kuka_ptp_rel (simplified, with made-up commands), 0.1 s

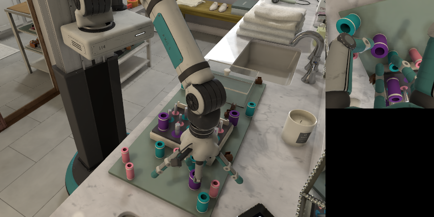R joints 10 55 74 0 51 -142, 703 -118 89, 0 0 -100, -67 74 0, 44, tips 0 -30 146, 113 -37 129, 18 24 146, -18 24 147, -112 -37 130. Torso joints 771. Base. Camera 970 -501 672, -57 54 -62, 69 73 0

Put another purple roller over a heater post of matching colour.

PTP_REL {A1 -0.02, A2 0.25, A3 -0.06, A4 -0.03, A5 -0.16, A6 0.28}
GRIP(44.0)
